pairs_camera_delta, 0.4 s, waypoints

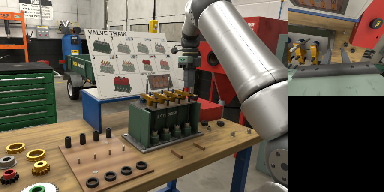R 195 -51 927, 1 98 19, 68 -15 72, 30. Base. Camera 366, 4 -97 -26

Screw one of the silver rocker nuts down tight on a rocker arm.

position x=+18 y=+119 z=+87 rotation rx=+3.9 ry=-5.7 rz=+1.1 | base forward=+0 left=+0 turn_left=+0.0
